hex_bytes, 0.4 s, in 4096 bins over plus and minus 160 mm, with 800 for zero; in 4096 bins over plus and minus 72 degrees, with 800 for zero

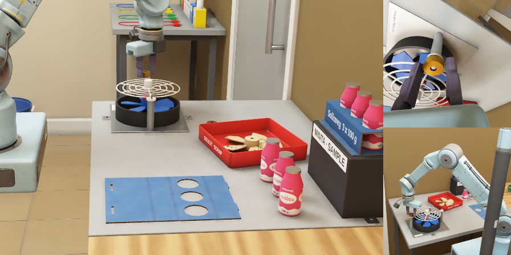R -99 467 1753, 0 100 0, 66 0 75, 36. Base. Camera 572, 1 34 94, 100 -4 0

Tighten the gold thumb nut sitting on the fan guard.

8A27B3801800801292808800800800
